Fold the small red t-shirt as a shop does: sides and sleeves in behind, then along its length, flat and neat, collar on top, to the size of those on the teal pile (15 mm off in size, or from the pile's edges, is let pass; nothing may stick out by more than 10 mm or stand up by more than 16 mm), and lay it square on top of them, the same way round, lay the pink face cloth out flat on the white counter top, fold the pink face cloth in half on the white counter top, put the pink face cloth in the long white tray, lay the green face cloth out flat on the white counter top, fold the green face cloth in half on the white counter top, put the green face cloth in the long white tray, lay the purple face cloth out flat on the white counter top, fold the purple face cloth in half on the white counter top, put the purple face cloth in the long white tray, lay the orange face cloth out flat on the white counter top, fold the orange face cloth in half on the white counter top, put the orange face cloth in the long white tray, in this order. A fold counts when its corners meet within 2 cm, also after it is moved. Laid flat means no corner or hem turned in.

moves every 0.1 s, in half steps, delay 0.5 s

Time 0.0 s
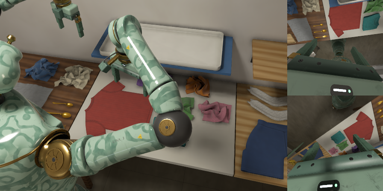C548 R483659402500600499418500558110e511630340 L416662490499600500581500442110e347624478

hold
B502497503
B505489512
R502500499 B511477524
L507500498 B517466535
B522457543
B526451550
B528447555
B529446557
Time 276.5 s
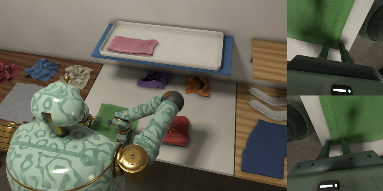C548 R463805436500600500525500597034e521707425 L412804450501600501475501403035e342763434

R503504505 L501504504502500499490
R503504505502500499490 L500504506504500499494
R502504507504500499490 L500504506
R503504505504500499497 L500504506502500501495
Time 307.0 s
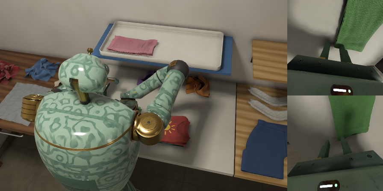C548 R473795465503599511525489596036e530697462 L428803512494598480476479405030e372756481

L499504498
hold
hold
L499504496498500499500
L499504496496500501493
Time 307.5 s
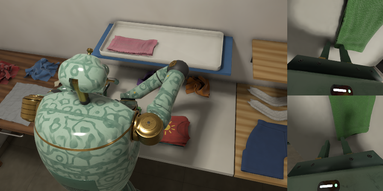C548 R473795465503599511525489596036e530697462 L428803512495598480475480405030e372756481

L498506493
L498504493496500501493
L498506491496500501500
L498504493495500503492
L498504491495500503491
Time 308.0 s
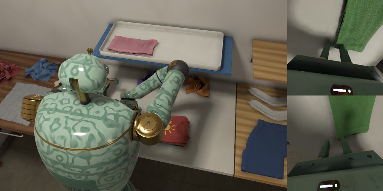C548 R473795465503599511525489596036e530697462 L428804512495598479475479405024e372756481

L498504491496500501497
L498502493496500501500
L496502493496500501500
hold
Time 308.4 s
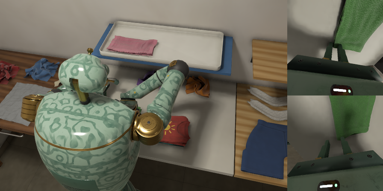C548 R473795465503599511525489596036e530697462 L428804511494597477476476406010e372756481

hold
L499504498499500502490
hold
hold
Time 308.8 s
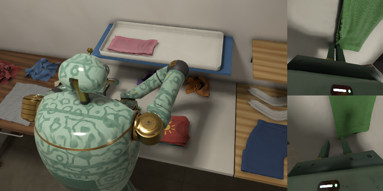C548 R473795465503599511525489596036e530697462 L428803510494596474476473407006e372755482

hold
hold
hold
L501502504500500500512
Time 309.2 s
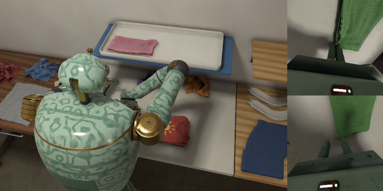C548 R473795465503599511525489596036e530697462 L428803509493596473476473407004e373755482

L503500511500500500520
L504498514
L506498516500500500503
L504496514507500498500
L503490511516500496500
L499478504521500494500
L499468498523500494504
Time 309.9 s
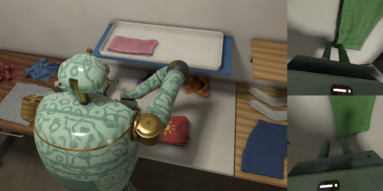C548 R473795465503599511525488596036e530697462 L428803511493596473476472407024e374754483

L497474491520500496500
L497484482518500497503
L495490469518500495500
L492488458518500495503e462520474
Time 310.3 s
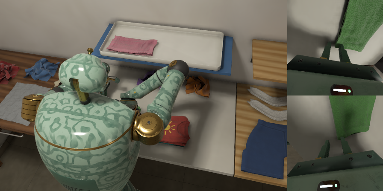C548 R473795465503599511525489596036e530697462 L429801513496598482475481405026e372755482

L488490444520500496500
L485490437520500496500
L486492429516500496500
L484494426509500498500
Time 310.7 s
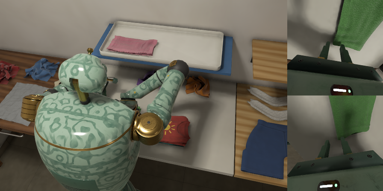C548 R473795465503599511525489596036e530697462 L428797510499600496475496403033e365756480

L486496429504500499500e475506480
L487498438
L493500460
hold
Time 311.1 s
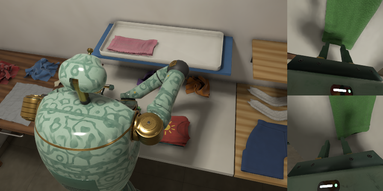C548 R473795465503599511525489596036e530697462 L425795497503599510475510404036e356759474

hold
hold
R500510506 L499508502
R500520513 L499518504
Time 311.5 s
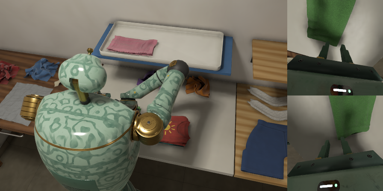C548 R473795465503599511525489596036e530697462 L423794485503599512475513404036e352760470

R499528516 L498526506
R499528516 L498528506
R500528515 L498526506
R501526511 L499524504
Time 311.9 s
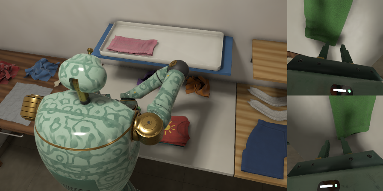C548 R473795465503599511525489596036e530698462 L423795485503599512475512404036e352760470

R500522506 L499522502e501514482
R499516502 L498516499e503512484
R500508500 L498508499
R500504500
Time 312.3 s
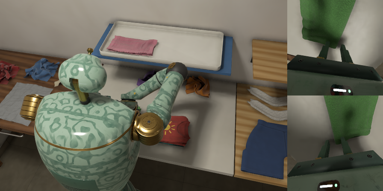C548 R473801469503599511525489596036e529702463 L423800486503599511475512404036e352763467

hold
R500504500500500500500
hold
hold
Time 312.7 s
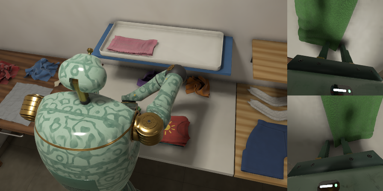C548 R473804469503599511525488596036e528704463 L423804486503599512475512404036e352765464

R499504502502500499500 L500502500500500500500
R501504504504500499493 L501502502502500501493
R502504507504500499500 L501502504504500499500
R502504507504500499493 L502502507504500499488
R502504509505500497500 L500502506504500499500
R502504507504500499491 L500502506504500499490
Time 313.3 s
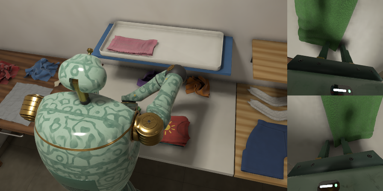C548 R473804470503599512525488596036e528704463 L423804486504599512475513404036e352765464

R502502507504500499490 L500502506504500499490
R503504505504500499495 L501502504504500499496
R503504505505500497500 L501502504504500499500
R503504505505502497494 L501502504504500499494
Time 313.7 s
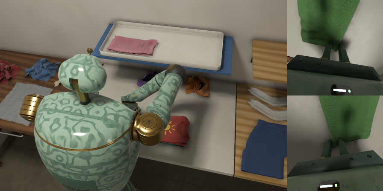C548 R473804471504599515524484596022e528704464 L423804487504599515475516404023e352766463

R503504505504502499500 L500502506504500499494
R505504506504500499500 L500504506
R505504506 L501504504502500501500
hold
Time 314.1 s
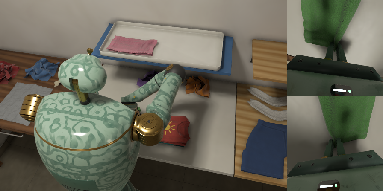C548 R473804472504598519524481595012e527704464 L423803488505598519475519405012e351766462

hold
hold
hold
hold
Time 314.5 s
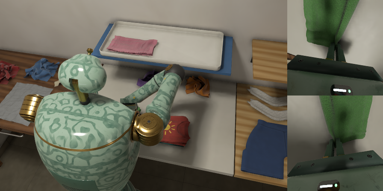C548 R473804472505597522524477594008e527704464 L423803489506598521475522406007e351766462

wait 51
R504472507493500502500 L501470504493500502500
R507438512487500502500 L504438507489500503500
R507420512487500502500 L506420508489500503500
R504418507491500503500 L505418504491500502500
R503418505 L504416499e501422573
R503420503498500499490 L505416497498500501490e500414571
